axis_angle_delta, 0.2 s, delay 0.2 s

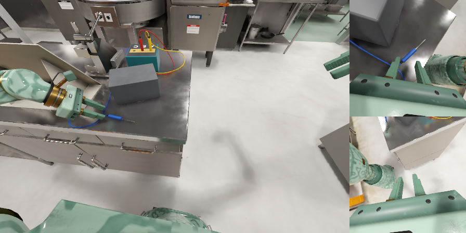R 502 -313 265, 7 59 -80, 99 -12 0, 26. L 440 347 53, 30 -55 -78, -88 -47 -1, 40. Base. Camera 178 12 426, 61 10 -79, 16 -99 0

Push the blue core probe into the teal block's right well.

right position: 0.0 0.0 0.0
left position: 0.3 -0.9 -0.4; rotation: -0.08 0.18 0.98 0.5; gripper: 4.0
base: 0.0 0.0 0.0
